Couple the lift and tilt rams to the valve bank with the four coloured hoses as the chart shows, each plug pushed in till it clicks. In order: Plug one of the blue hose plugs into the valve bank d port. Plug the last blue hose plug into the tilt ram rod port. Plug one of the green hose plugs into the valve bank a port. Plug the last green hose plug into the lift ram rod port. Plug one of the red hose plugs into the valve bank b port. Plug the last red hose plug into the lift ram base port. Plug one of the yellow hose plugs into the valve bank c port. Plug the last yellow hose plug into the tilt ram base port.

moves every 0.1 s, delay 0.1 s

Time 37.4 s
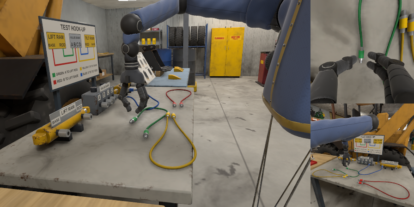C516 R472570488501600500594500465028t500474677i515525679m485524679e535447566

R499520499
R500519499
R501514499
R501509499
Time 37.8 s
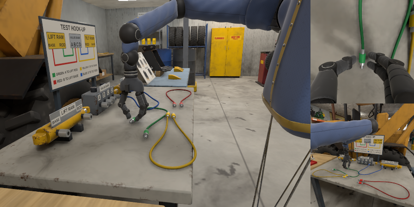C516 R472579488501600500594499465028t500474677i515525679m485525679e533453566

Re500503501
Rt500499500i500500499
hold
R501501499i500501500
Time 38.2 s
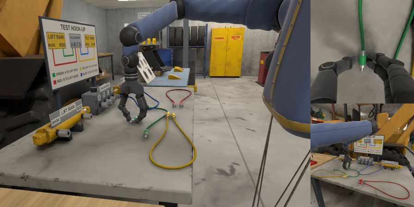C516 R472581488500600500594500465028t500474676i515524678m485525678e532454566

Rt500503500i500496500m500495499
Rt500504500m500495500
Ri500495500m500495500
Rt500504500i500495500m500495500
Rt500504500i500495500m500495500
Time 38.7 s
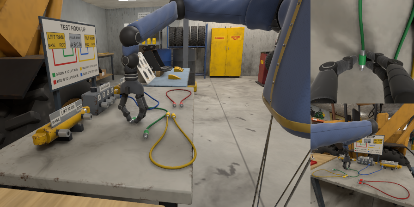C516 R471581488500600500594500465021t500477676i515521678m485520678e532454566

Rt500504500i500495500m500495500
Rt500506498i500496498m500496498
Rt500520492i500486494m500486494
Rt500532484i500477489m500477489
